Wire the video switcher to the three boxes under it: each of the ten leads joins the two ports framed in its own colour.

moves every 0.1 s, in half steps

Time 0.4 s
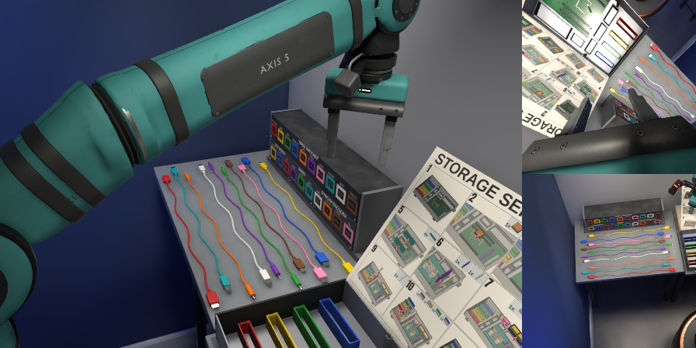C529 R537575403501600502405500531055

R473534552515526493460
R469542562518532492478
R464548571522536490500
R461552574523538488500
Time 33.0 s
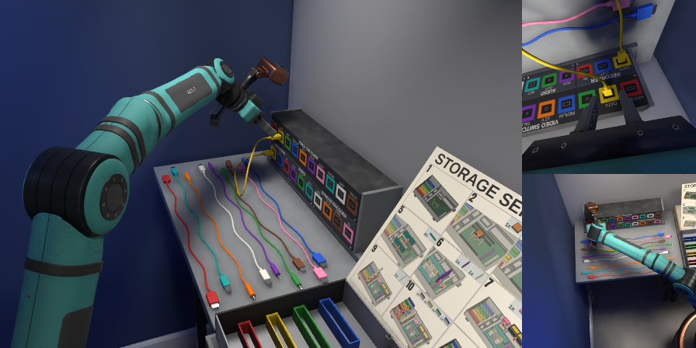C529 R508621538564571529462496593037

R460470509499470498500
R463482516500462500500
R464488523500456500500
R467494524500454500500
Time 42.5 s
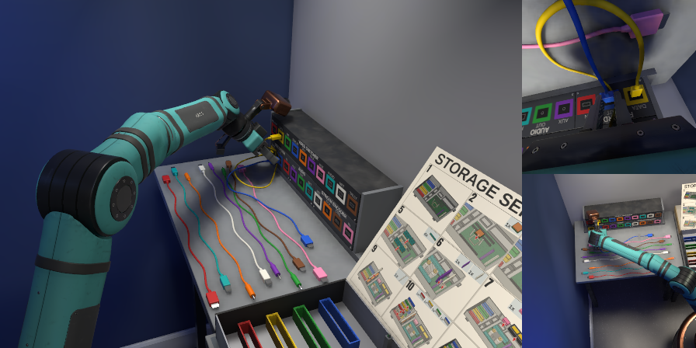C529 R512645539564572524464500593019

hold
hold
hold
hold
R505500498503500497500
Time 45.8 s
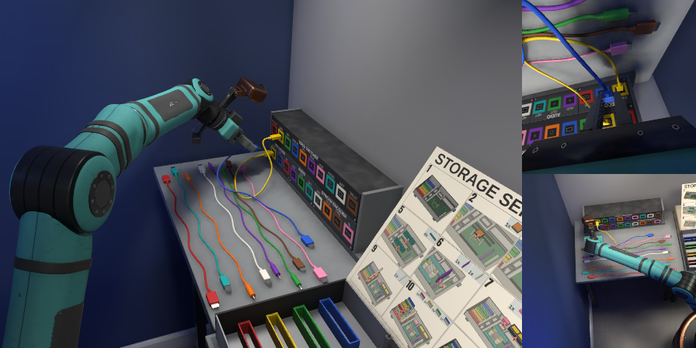C529 R497638539566571525464500593019

R550560484
R557542486
R556522493
R548508500
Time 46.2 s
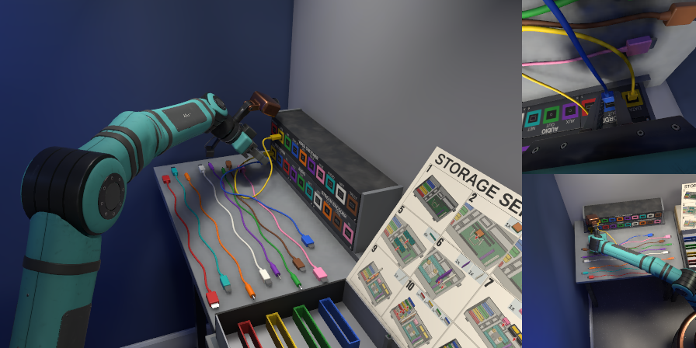C529 R506645538566571525464500593019

R529500502
R515496500
hold
hold
hold
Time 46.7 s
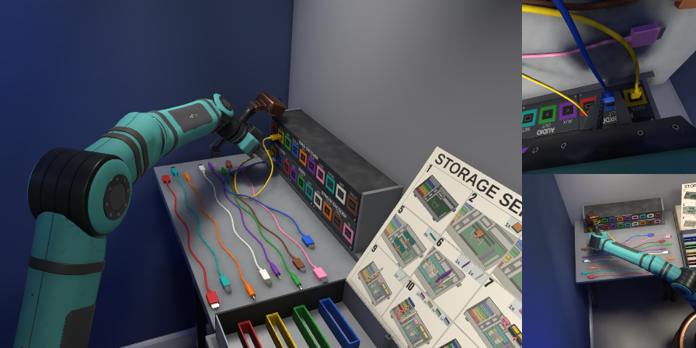C529 R509645538566571525464500593019

hold
R503496501
R507496501
R510498502
R510498502
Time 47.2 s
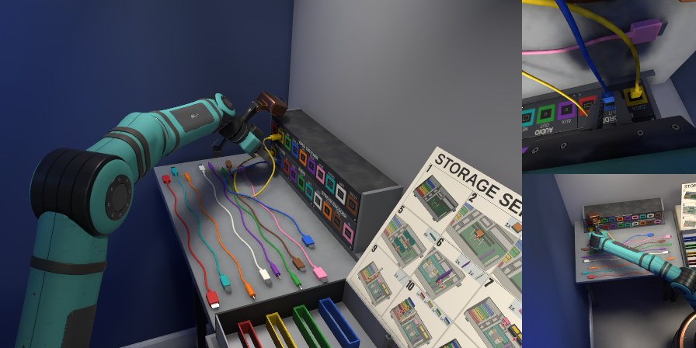C529 R511645539566571525464500593019

R511498504
R511498504
R512498503
R515498504
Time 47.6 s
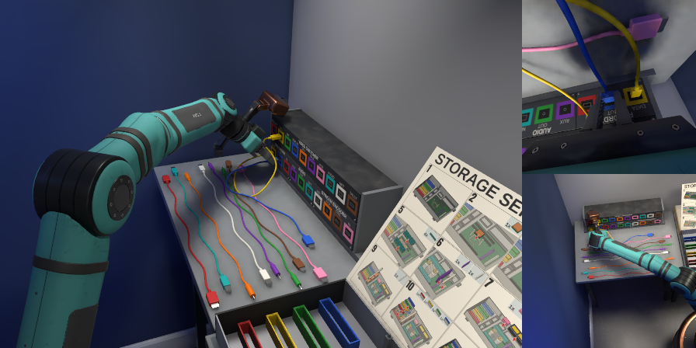C529 R511645539566571525464500593019

R518498505
R518498505
R520500506
R521500508
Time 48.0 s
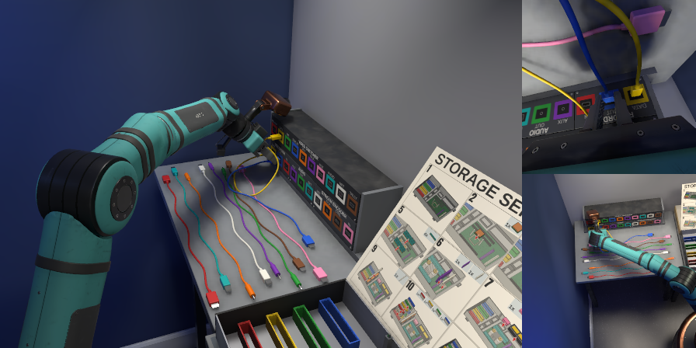C529 R513645540565572525464500593019

R521500508
R524500509
R502498499502500499500
hold
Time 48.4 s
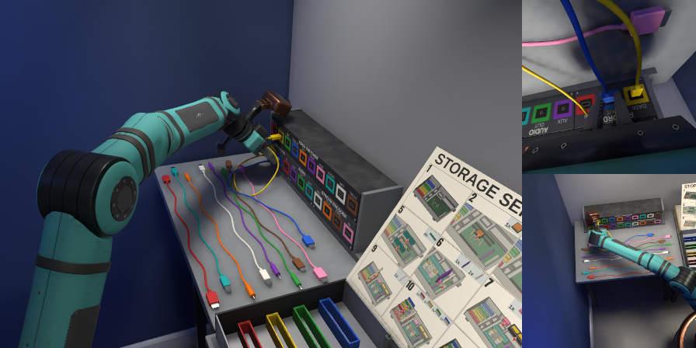C529 R513645540565572525464500593019

hold
hold
hold
hold
R504500500501498497510
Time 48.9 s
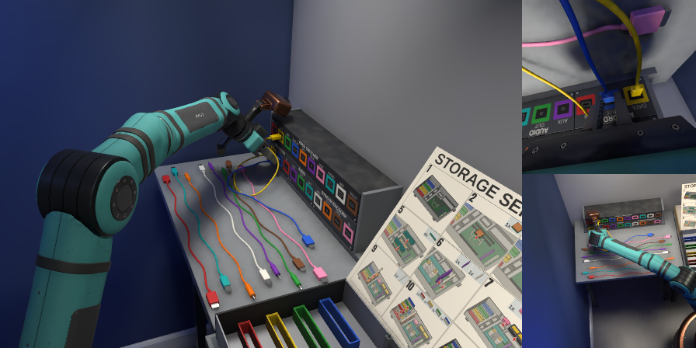C529 R513645540565572525464500593019

R502500499
R497498497
R490494493502500499500
R480494489
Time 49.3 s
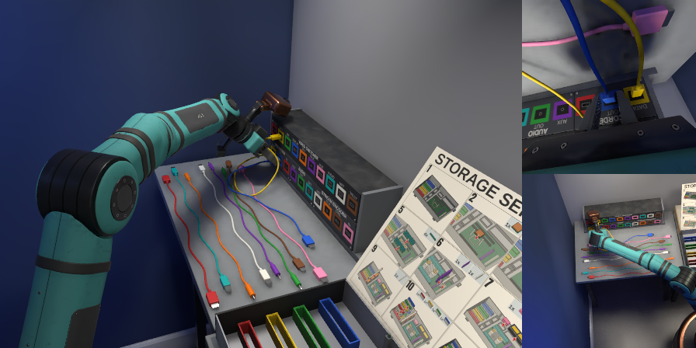C529 R513646540566571526464500593029

R466496487
R443490486
R425480490
R418464497
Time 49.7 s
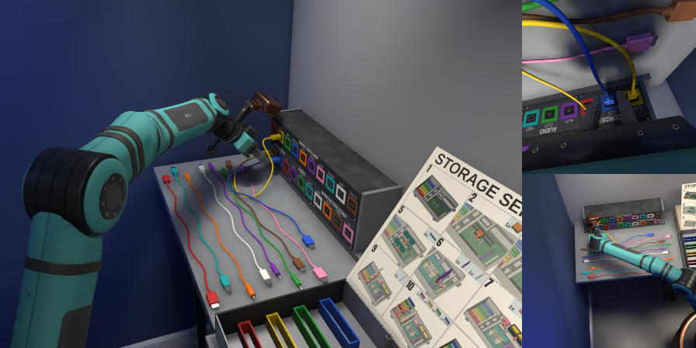C529 R505644538566571526464500593029

R421448505
R444426507
R464408503
R485398496500502500500
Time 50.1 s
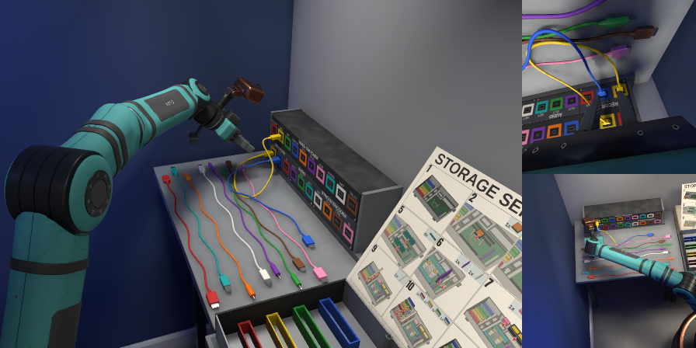C529 R494633539566571526464500593029

R495398489500504500500
R505416476500510500500
R512438462500518500500
R519464445500528500500
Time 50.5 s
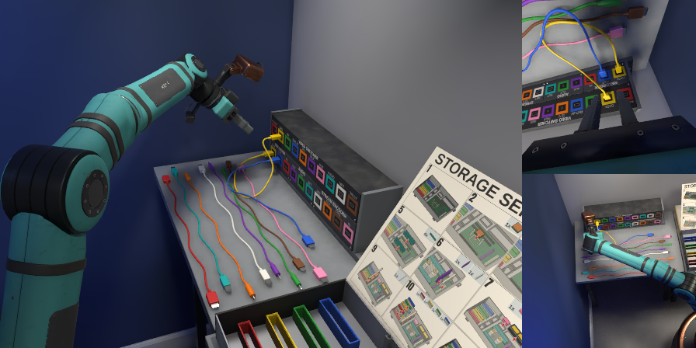C529 R494619535567571522468500595029

R526484431500536500500
R534498419500542500500
R537506411500546500500
R537508407499548498500
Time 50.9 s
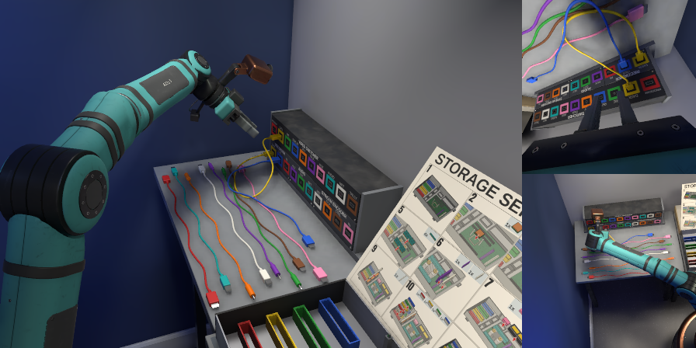C529 R499618523570571507491499600029

R536510405499548498500
R536510405499548498500
R536510405498548501500
R536510405498548501500
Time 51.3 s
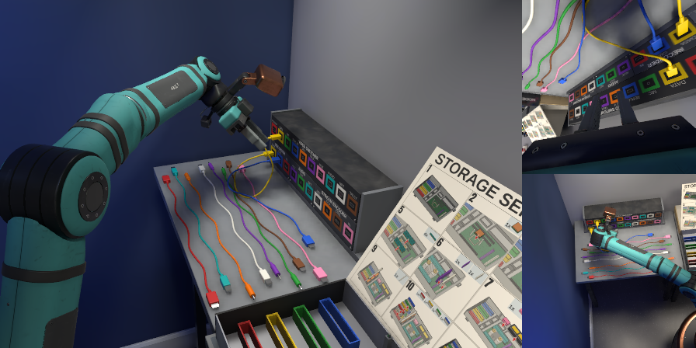C529 R505619509570571490516499599029

R535512406498548501500
R536512405498548501500
R536512405498550501500
R535510406500550500500
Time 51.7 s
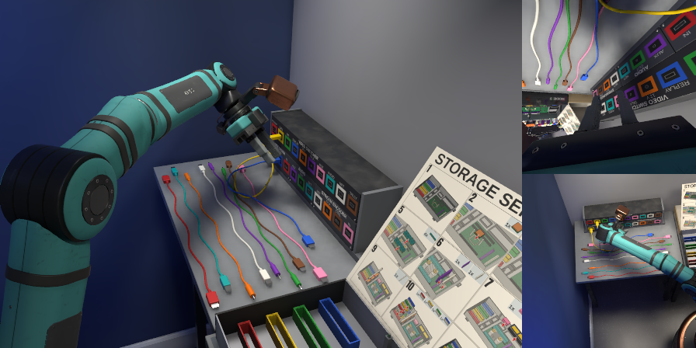C529 R512622491563571468546500589029

R535510406500550500500
R535510406498548501500
R535512408498548501500
R536518409498548501500
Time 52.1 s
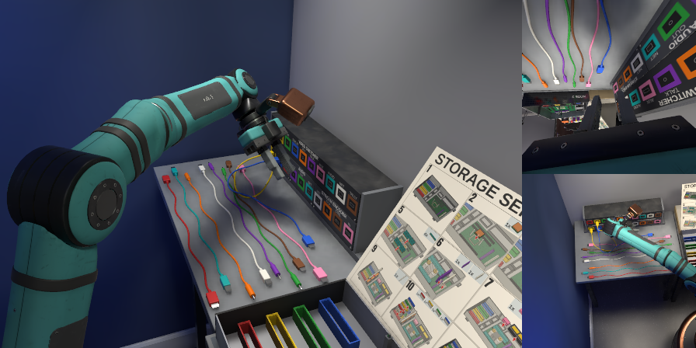C529 R518624475551571451569500572029

R535528412500548500500
R538548418500548500500
R538568428498546501500
R536586449498538501500
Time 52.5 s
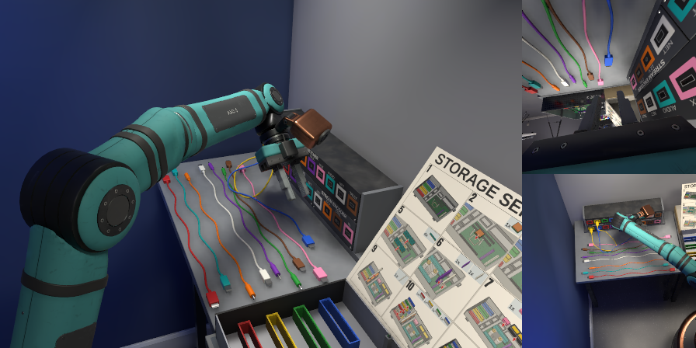C529 R524632461535571439587500550029

R530594469498528501500
R522582486499518498500
R516564493499512498500
R507536497
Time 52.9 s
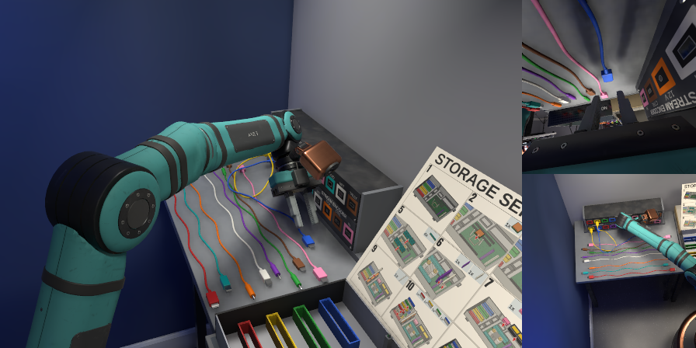C529 R529647458527571434593500537029

R503514497500504500500
hold
hold
R497498499
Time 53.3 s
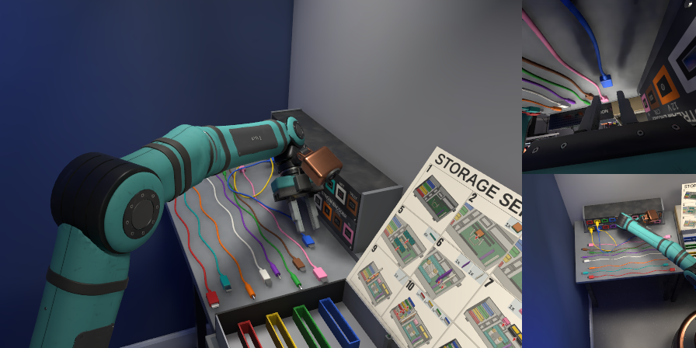C529 R530649457525571434593500536029

hold
hold
hold
R496496500
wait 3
R497508499
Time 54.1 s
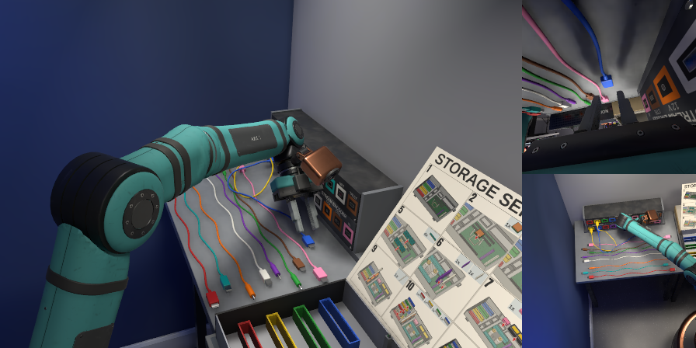C529 R530649457525571434593500536029

R497520497
R497530497
R498532496
R499528498
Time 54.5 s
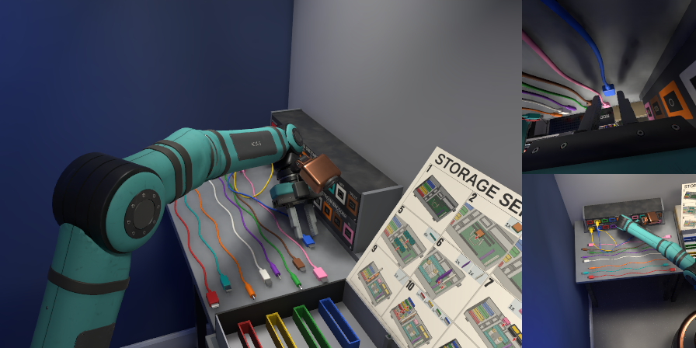C529 R530653457525571434593500536029

R499520498
R497512499
hold
hold
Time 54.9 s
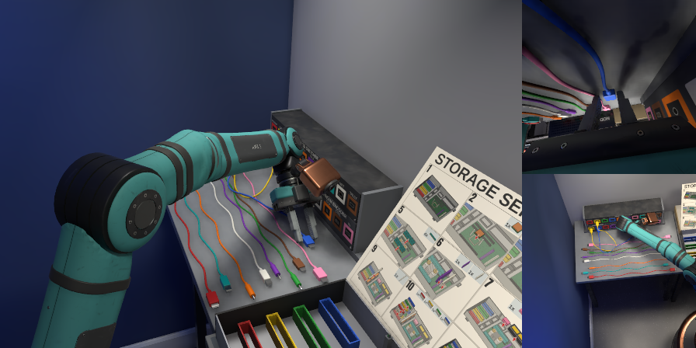C529 R530656457525570433593500536028

R497504499502500499471
hold
hold
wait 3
R495486498502494499500
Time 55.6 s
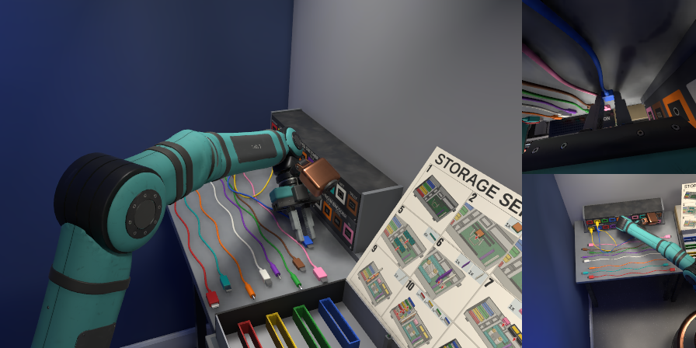C529 R529656457525570433593500536019

R489468496502486499500
R481444497502476499500
R476430500502468499500
R473430514502462499500
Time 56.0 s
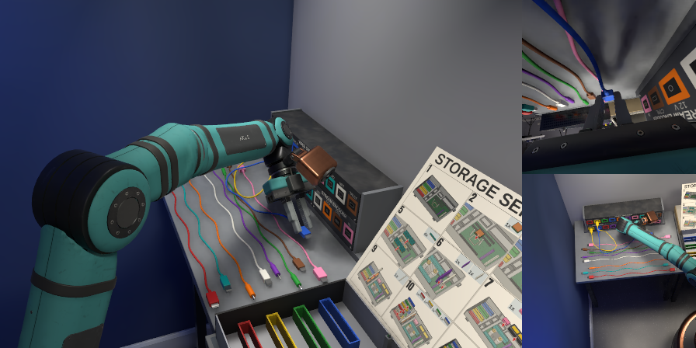C529 R527647457534571438587500549019

R473438527500458500500
R473446543500454500500
R473454552500452500500
R472458556500452500500
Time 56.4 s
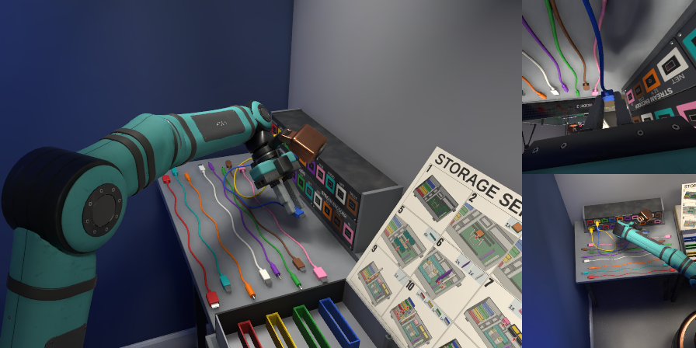C529 R523639463548571448573501568019

R472462561502452499500
R473466562502452499500
R474468564502452499500
R474468564502450499500
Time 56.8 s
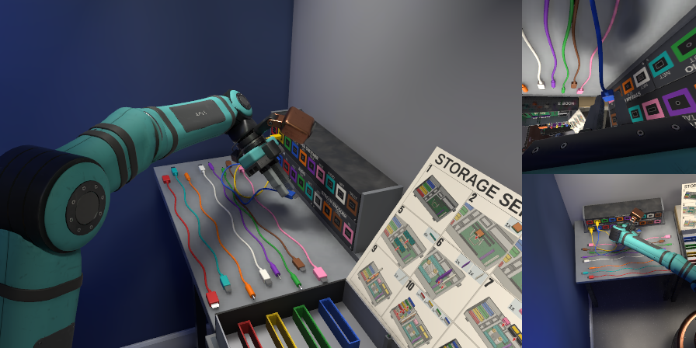C529 R518633476562571466548501588019

R475468566502450499500
R475468566502452499500
R473470567500452500500
R473470567500452500500
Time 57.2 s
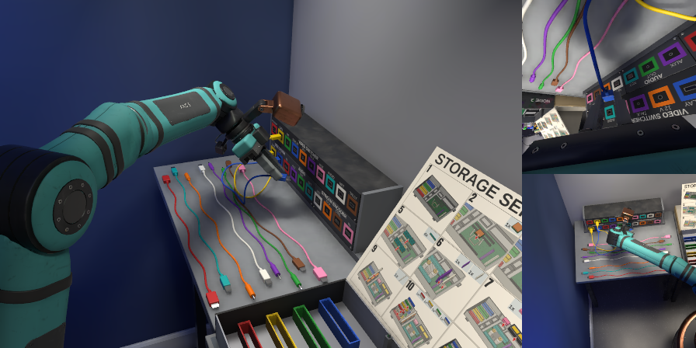C529 R514628487569571485521501598019

R475470566502452499500
R474468564502452499500
R474468564502452499500
R474470564502452499500
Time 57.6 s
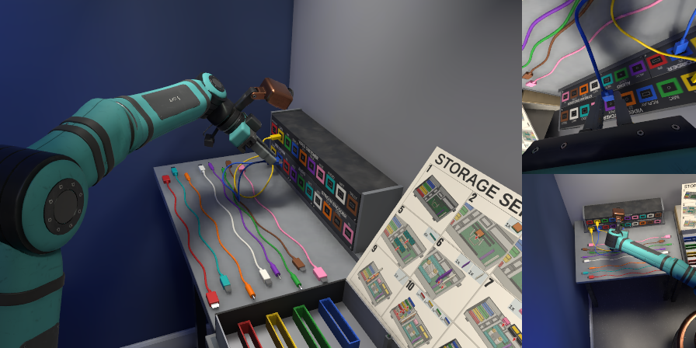C529 R509623499571570505493501600019

R478472563503454501500
R484480557503458501500
R492488550501466502500
R505502540500474500500
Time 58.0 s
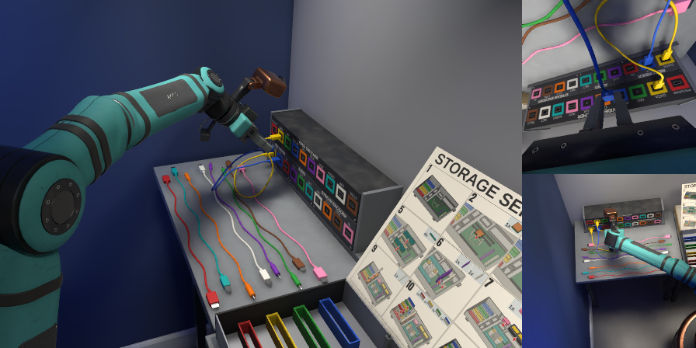C529 R507621509567571521469501595019

R516514532500482500500
R534524527
R547528523
R550522519
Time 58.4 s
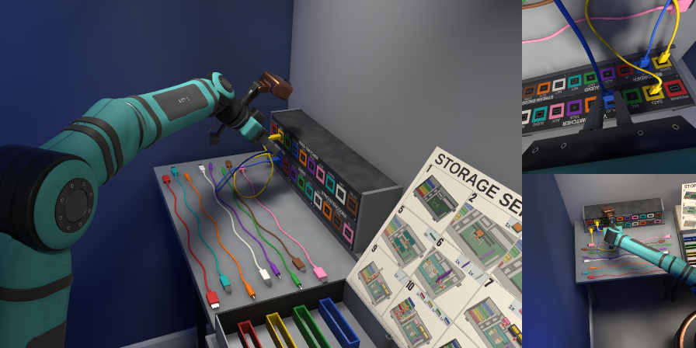C529 R513625514566571525464501593019

R544512515
R528502509502500499500
R514496502
hold
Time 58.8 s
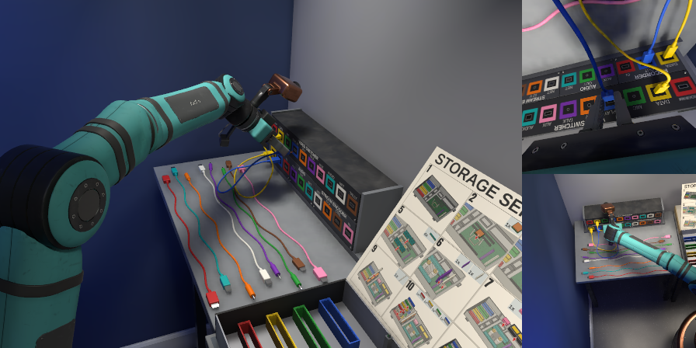C529 R517626516566571526464500593019

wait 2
R500496500
R504496500
R509496500
R512498501
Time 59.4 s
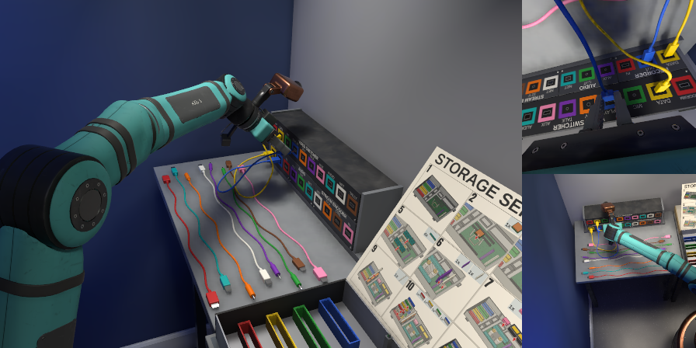C529 R519626516566571526464500593019

R511498504
R511498504
R511496504
R512498503
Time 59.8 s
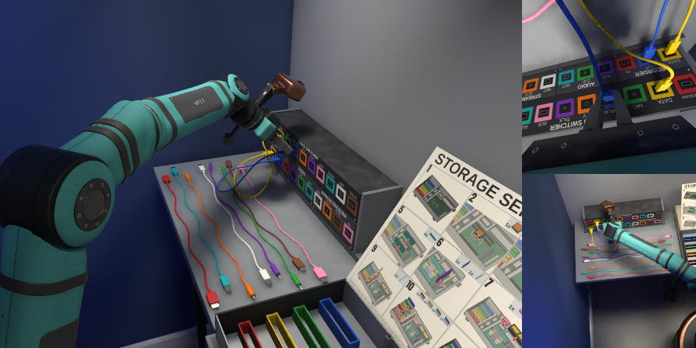C529 R520626517566571525464500593019

R514498502
R518498505
R520498506
R520498506
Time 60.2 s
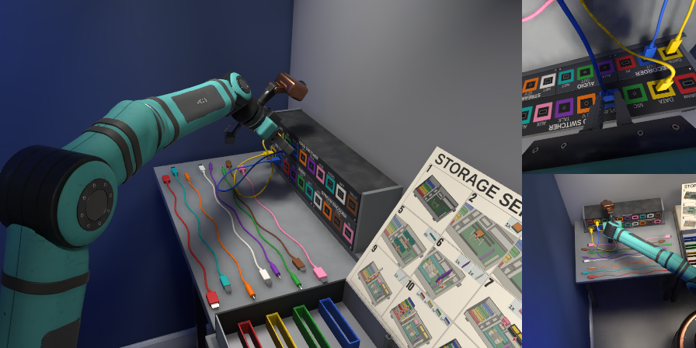C529 R521626517565572524464501593019

R524500509
R524500509
R501498497500500500500
R500498500502500499500
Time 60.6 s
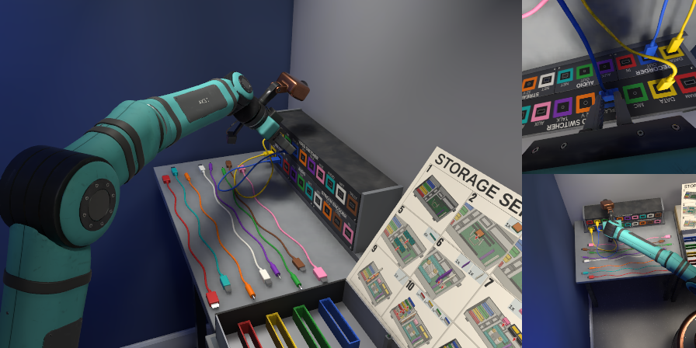C529 R522626517565572524464501593019

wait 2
R504498498
hold
R504498498501500497510
R502500499
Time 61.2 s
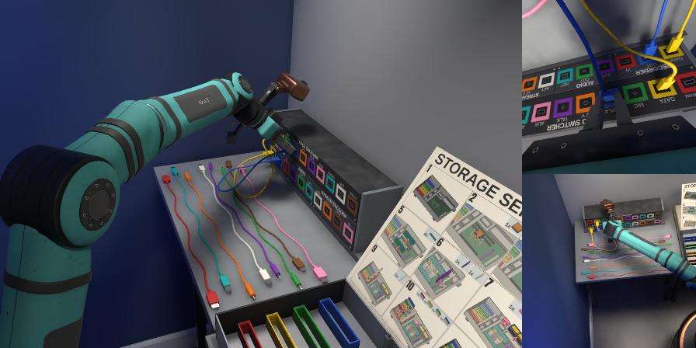C529 R522626517565572525464501593027

R499500498
R494498496502500499500
R491494495
R486486493
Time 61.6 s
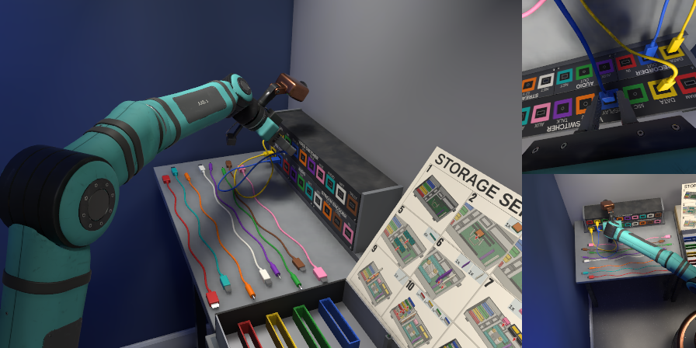C529 R521626517566571525464500593029

R481474491
R474462485
R470454481500502500500
R474458470500508500500
